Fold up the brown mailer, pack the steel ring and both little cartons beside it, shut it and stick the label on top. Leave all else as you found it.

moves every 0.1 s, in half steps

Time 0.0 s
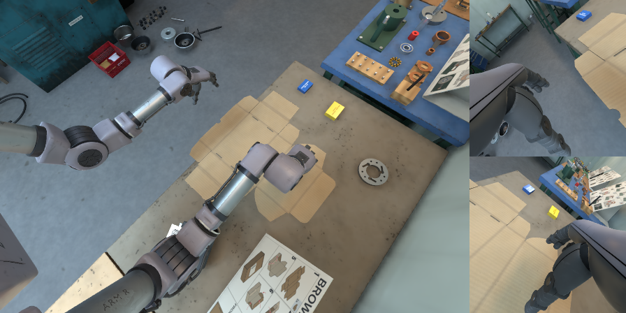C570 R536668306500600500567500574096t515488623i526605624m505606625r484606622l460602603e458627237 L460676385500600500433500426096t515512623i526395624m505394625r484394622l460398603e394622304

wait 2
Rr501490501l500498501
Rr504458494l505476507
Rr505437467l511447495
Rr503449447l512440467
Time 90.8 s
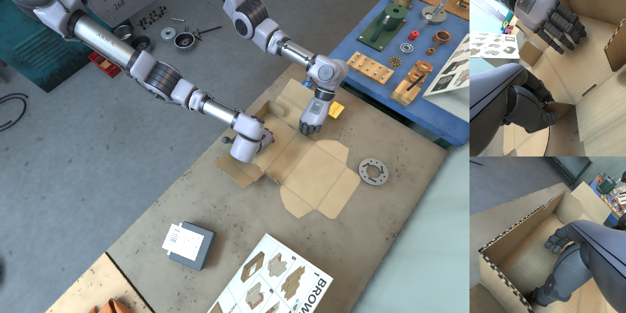C570 R510696336501600499553500585078t515500625i525594625m505593624r485595622l463590608e438631362 L560687348519597484565500576006t515464624i521441625m505444625r489460566l473463559e505625418

Rm500501501 Lt500496500i500504500m500505500
Rt500501500 Lt500496500i500504500m500504500
Lt500501500i500504500m500500499
Ri500500501 Lt500497499i500504500m500502499
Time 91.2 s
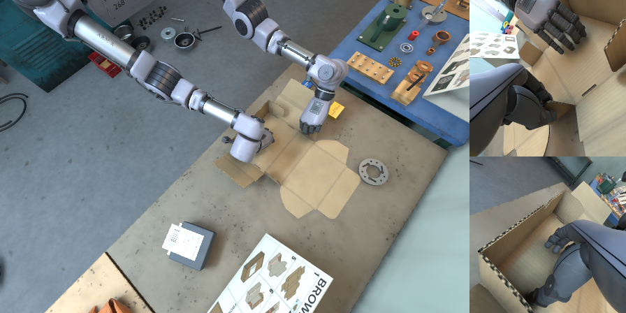C570 R510696336501600499553500585078t515500624i525594625m505592624r485595622l463591608e438631362 L560687348519597484565500576001t515463625i521446625m505447626r489460566l473463559e505625418

Lt502482493i499507497m500509495r500500499l500500499
Rt500501500 Lt504467484i499513493m500515492r500500497l500500497
Lt506461478i499517491m500519489
Li499517491r500500497l500500497
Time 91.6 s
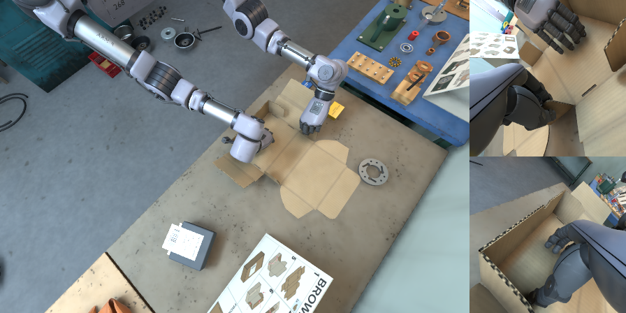C570 R510696336501600499553500585078t515500624i525594625m505593624r485595622l463591608e438631362 L560687348518597484565500576000t514460624i521447625m505448625r489460563l473463557e505625418

Lr500500497l500500498
Lt506464479l500500498
Lm500519488r500500497l500500498
hold
Lr500499497l500499498
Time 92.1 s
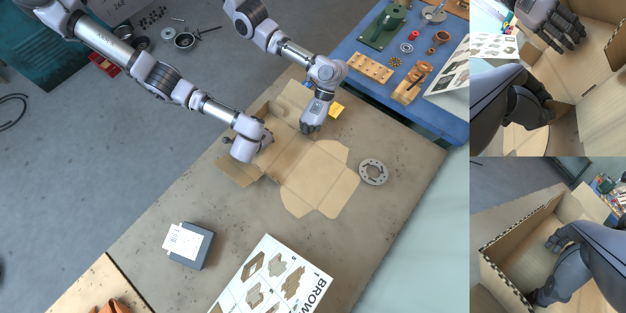C570 R510696336501600499553500585078t515500624i525594625m505593624r485595622l463591608e438631362 L560687348518597484565500576000t514459623i521447624m505448625r489460559l473463554e505625418

hold
hold
L499498506t507464480r500499499l500499499
L493494507
L485490510500500498500
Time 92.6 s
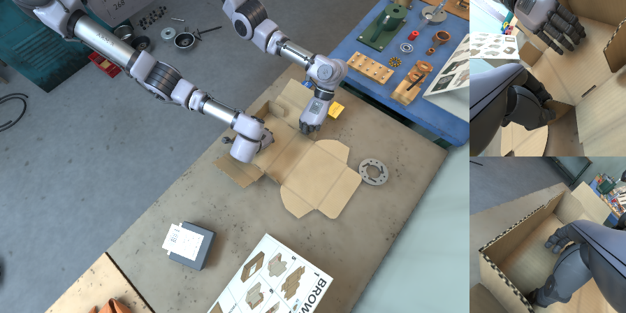C570 R510696336501600499553500585078t515500624i525594625m505593624r485595622l463591608e438631362 L559687348519597484565500576000t514459624i521447624m505448625r488458557l473461552e505627419

L480490517497498494500r500499499l500499499
L479490523495498493500
L475494526495500493500
L473496526495500493500
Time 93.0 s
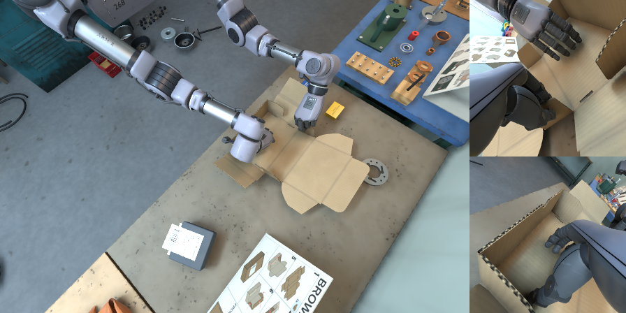C570 R510696336501600499553500585079t515500624i525595625m505593624r485595622l463591608e438631362 L556685351523595481564499576000t514460624i521448624m505448625r488458556l472460551e498639425

L471498522499498490500
L469504522502496488500
L466508521502496486500
L465514523504494485500t507463479m500517490
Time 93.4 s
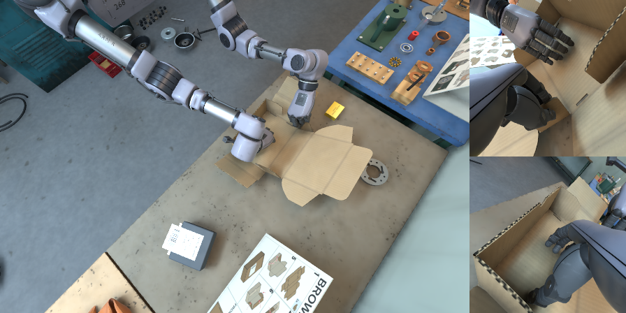C570 R511696336501600499553500585080t516500624i525597625m505593624r485595622l463591608e438631362 L552685354533592480563494578000t514460624i521448624m505449624r488458556l472460551e488647429

L465520523506494485500
L467526523506494487500
L469532524506494487500
L471538524506494487500
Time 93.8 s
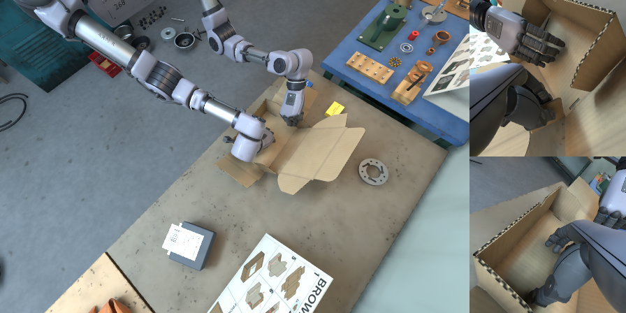C570 R511696336501600499553500585080t516500624i525597625m505593624r485595622l463591608e438631363 L548687357547586483557484581000t513460624i521448624m505449623r488458556l472460551e477653430

L473546522506492487500t509462479i499517491m500516492
L478546519507494491500t507462479m500517491
L486540516
hold
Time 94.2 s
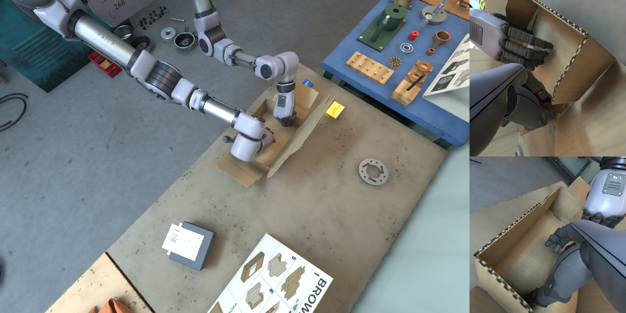C570 R511696336502600498554501584080t516501624i525598625m505594624r485595622l463591608e438631362 L544690359555582486553479582000t514460624i521448624m505450623r488458556l472460551e469656431

hold
hold
Lt501488495i501494500m500507494
Lt502485495i501492501m500511493
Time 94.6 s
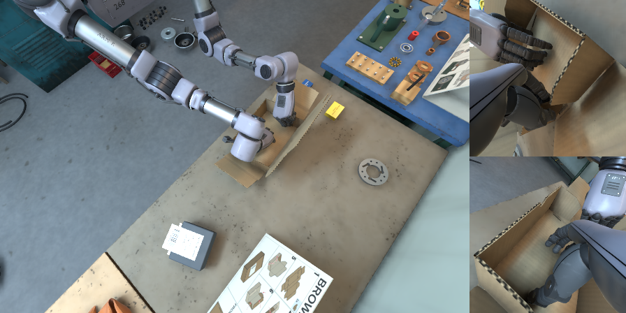C570 R511696336502600498554501584080t516501624i525598625m505594624r485595622l463591608e438631363 L544691360555582486552479582000t514460624i521447624m505449623r488458556l472460551e469656431

Li501488503m500511493
Lt502486495i501483504m500511494
Li502483503m500510494
Li502483501
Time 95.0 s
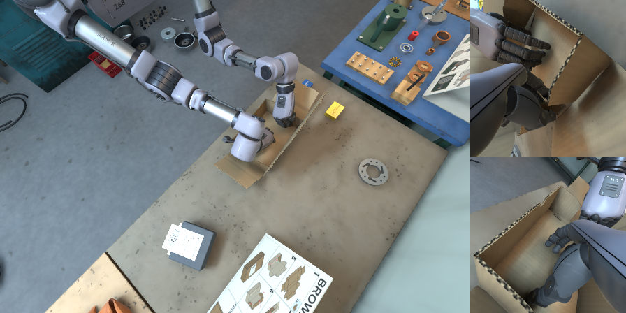C570 R511696336502600498554500584080t516501624i525598625m505594624r485595622l463591608e438631362 L544692360555583487553478582007t514461624i523428628m505449622r488458556l472460551e469656431

Li502483500m500509494
Li502483499
L499512506i502484498
hold
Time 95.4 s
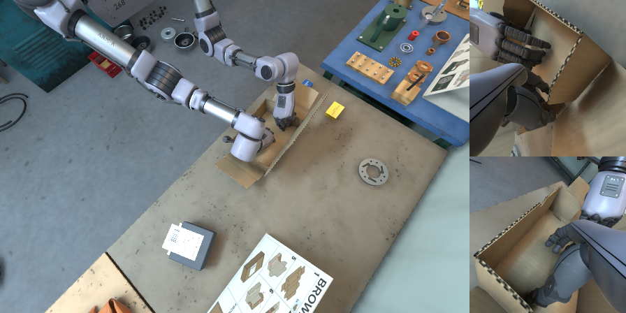C570 R511696336502600498554500584080t516500624i525597625m505594624r485595622l463591608e438631362 L544691360555583487553478582015t514461624i524413628m505448621r488458556l472460551e469656431

hold
hold
R486518502495504505500
R486496500496504503500t499499500m500501501
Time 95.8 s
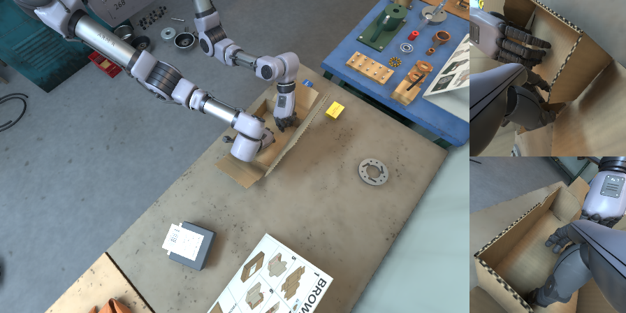C570 R511696336502600498554500584080t516501624i525597625m505594624r485595622l463591608e438632363 L544691360555583487553478582018t514461624i525406627m505448621r488458556l472460551e469656431

R483464496502502500500t500497500i500498500m500502501r500501500l499504499
R489434491507500495500t500497500i500501500
R490422489509500493500
R486426488511500494500m500501500r500501500
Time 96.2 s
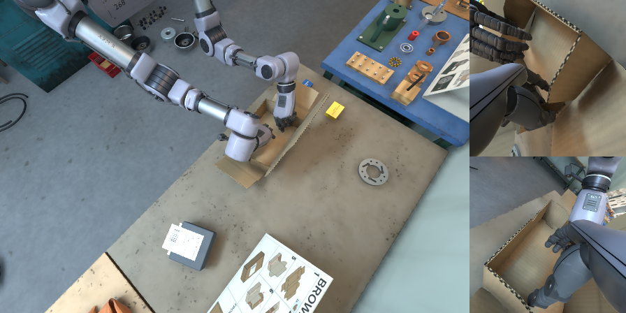C570 R509684334505600503555495584083t515498624i525596625m505596625r485596622l462594607e436635363 L545691360555583487553478582019t513461624i525405627m505448621r488458556l472460551e470656431

R480430483513500494500l500501500
R479434477511500494500
R484460486508500497500
R494488497
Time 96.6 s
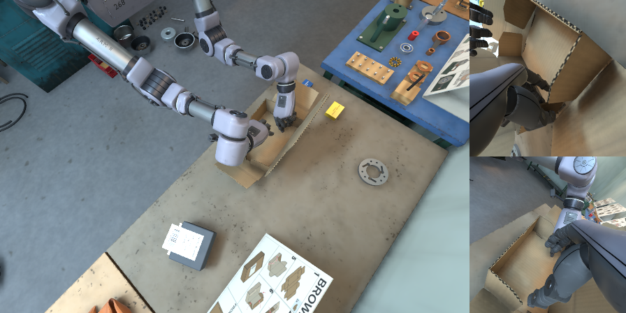C570 R505671331509599510554487583084t515497624i525596625m505596625r485596622l462594607e433635359 L544691360555583487553478582019t513461624i525405627m505448621r488458556l472460551e470656431

hold
hold
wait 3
R496504503
hold
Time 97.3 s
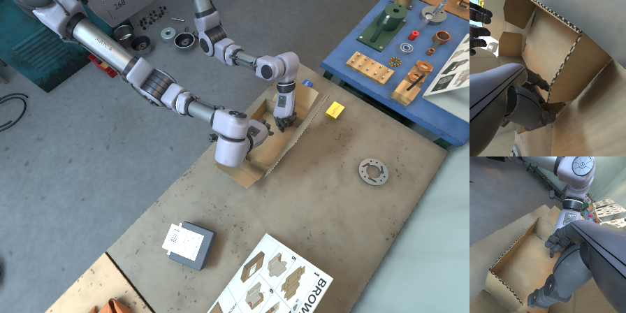C570 R505671331509599511554486583084t515497624i525596625m505596625r485596622l462594607e433635359 L545691360555583487553478582019t513461624i525404627m505448621r488458556l472460551e470656431

hold
R498502500
hold
R488492489497504494500t500504500i500497500m500496500r500497500l501497501
R474478469496508484500t500508500i499493500m500493500r501494500l501494502
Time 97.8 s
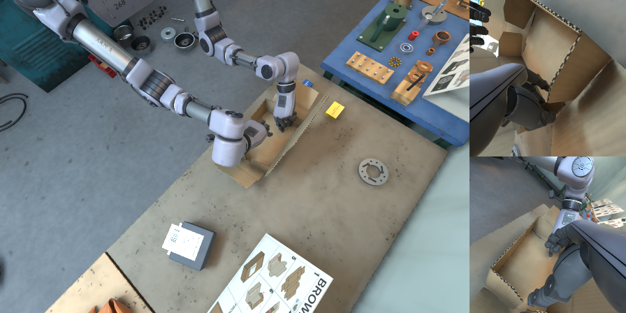C570 R504669329513599509556485582080t515500624i525594625m505594625r485595622l463591608e432636359 L545691360555583487553479582019t513461624i525404627m505448621r488458556l472460551e470656431

R462468455493512477500t500510500i499490500m500490500r501491500l502491502
R459464449493514475500t500511500i499490500m500489500r501490500l502492500
R455472448497510478500t500511500i499490500m500489500r501489500l500498499
R448484440506504483500t500505500i500498500m500499500r501494500l500498498
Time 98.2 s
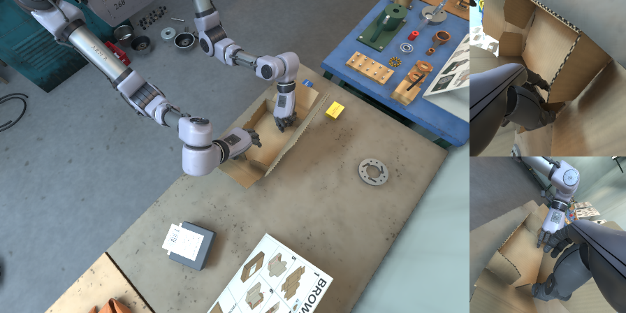C570 R497663319528596504559480578056t515511624i524583626m505582625r486584622l465581610e421644354 L545691360555583487553479582019t513461624i525404627m505448621r488458556l472460551e470656431

R443494435511500488500t501517498i499491499m500496499r500495500l500498499
R443498433513498488500t500499500i500498500m500498500r500499500l500498500
R441500433513496488500t500502500i500498500m500498500r500498500l500498500
R439506434513496488500t499495501m500499501
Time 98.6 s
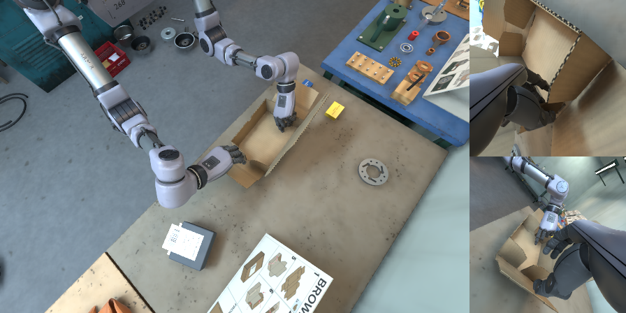C570 R483662303538592513555466577047t515517624i523579625m505580625r486579622l465579609e407642339 L545691360555583487553479582019t513461624i525404627m505448621r488458556l472460551e470656431

R443516435508496487500
R450532440502498486500m500499500
R450542442498498486500t500499500
R448546442498498486500
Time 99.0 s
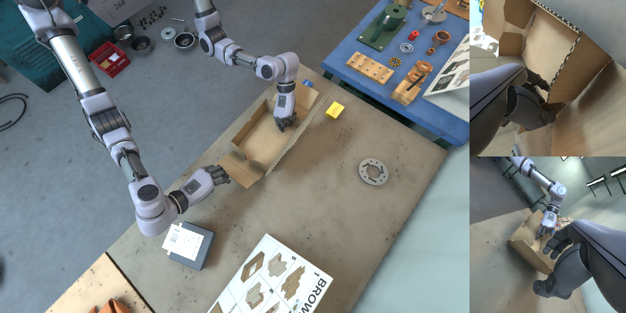C570 R473668290547587516549459577048t515516625i523579625m505579625r486579622l465579609e398638329 L545691360555583487553479582019t513461624i525404627m505448621r488458556l472460551e470656431

R460534455499498490500
R481516478
R496504497498500500500 Li501492498
Li501489497m500510494
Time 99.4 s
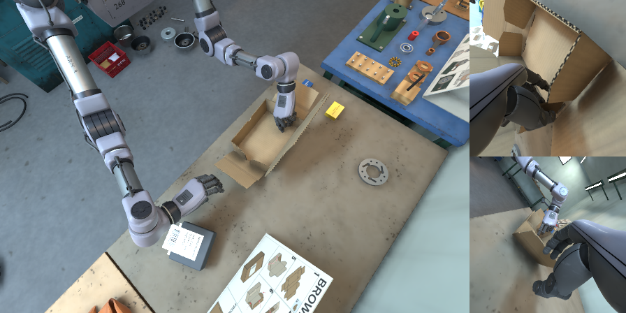C570 R469671285550585515548458577048t515515625i523579625m505579625r486579622l465579609e396635325 L545691360555583487553479582019t513461624i525404627m505448621r488458556l472460551e470656431

Li501488497
R498502502500500500500 Li501488496m500510493
R504512499500498500500 Li501490497
R510524499500496500500
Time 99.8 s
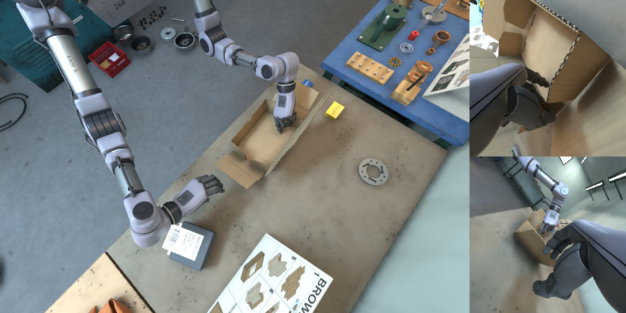C570 R470672285550585516547458578048t515515625i523579625m505579625r486579622l465579609e397634325 L545691360555583487553479582023t513460624i526395624m505448621r488458556l472460551e470656431

R516532496500494500500
R514534496500494500500
R510534497
R504538497
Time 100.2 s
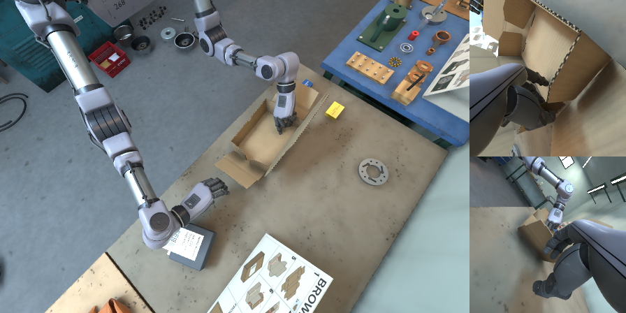C570 R473680284549585518544458579049t515515625i523579625m505579625r486579622l465579609e405626323 L545691360555583487553479582025t513460624i526392623m505448621r488458556l472460551e470656431

R498534502498498502500e541432476
R497516504e528450482
Re511482494
R496504501
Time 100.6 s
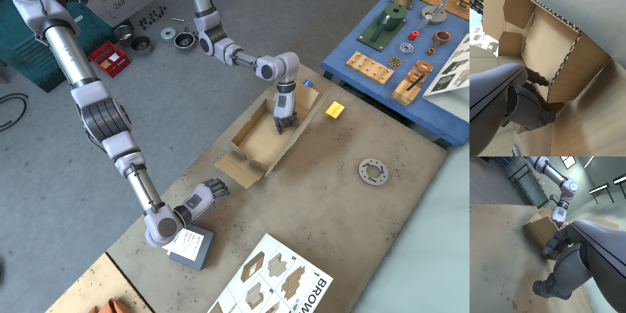C570 R473683285549586518544459580049t515515625i523579625m505579625r486579622l465579609e411617319 L545691360555583487553479582025t514460624i526392623m505448621r488458556l472460551e470656431

hold
hold
R521500523509500507500e508516515
R540496545516498512500e517522524
